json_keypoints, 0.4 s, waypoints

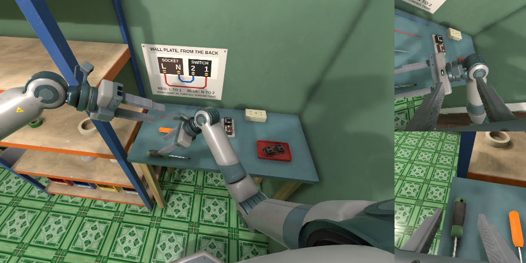R 614 -22 93, 28 63 -72, 91 -41 0, 66. L 554 -19 335, 4 -83 -56, -33 -54 78, 60. Base. Head -17 49. Camera 130 -22 723, 62 -19 -76, -29 -96 0
{"right": {"points": [579.7, -97.5, 179.7, 574.6, -4.2, 92.9, 653.1, -39.7, 93.0]}, "left": {"points": [548.9, 80.9, 401.4, 541.0, -40.1, 365.7, 567.3, 2.7, 303.8]}, "base": [0.0, 0.0, 0.000], "head": [-0.298, 0.860]}

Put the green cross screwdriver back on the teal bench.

{"right": {"points": [577.9, -101.6, 227.6, 572.3, -8.4, 140.8, 650.9, -43.6, 140.7]}, "left": {"points": [549.0, 81.1, 401.4, 541.2, -39.9, 365.6, 567.5, 3.0, 303.7]}}
